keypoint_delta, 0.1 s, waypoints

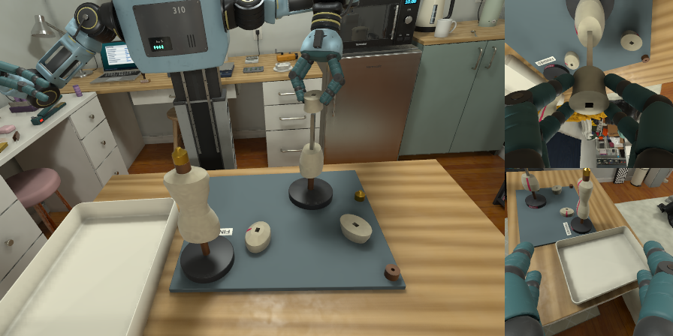R -502 165 555, 76 52 -39, -38 -13 -92, 112, tips 19 -66 131, 19 66 131, -19 66 131, -19 -66 131. L 113 236 598, -21 88 -43, 90 1 -43, 30, tips 19 23 130, 19 -23 130, -19 -24 131, -19 25 131. Base. Camera 1322, -5 56 82, 100 9 0

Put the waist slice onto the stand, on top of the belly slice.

R500500500499500500499500500 L501510501484498505512498492t500494499i500510497m500513496r500487496 B500500500
